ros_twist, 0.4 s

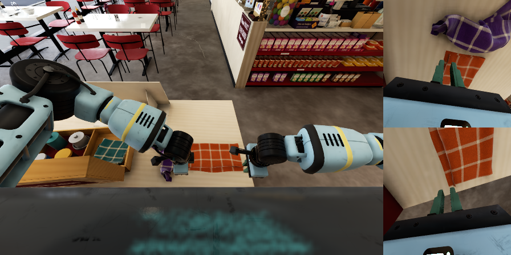R 334 -225 71, 14 0 -99, 99 -5 14, 16. L 346 35 70, 16 0 -99, 99 2 16, 16. Base. Head 0 52. Camera 106 0 623, 62 0 -78, 0 -100 0

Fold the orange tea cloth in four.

right_twist: {linear: {x: 0.007, y: 0.027, z: 0.053}, angular: {x: 0.01, y: 0.22, z: -0.27}}
right_gripper: {position: 0.016}
left_twist: {linear: {x: 0.058, y: -0.004, z: 0.053}, angular: {x: -0.01, y: 0.24, z: 0.24}}
left_gripper: {position: 0.016}
cmd_vel: {linear: {x: 0.000, y: 0.000}, angular: {z: 0.000}}
head: {pan: 0.00, tilt: 0.00}
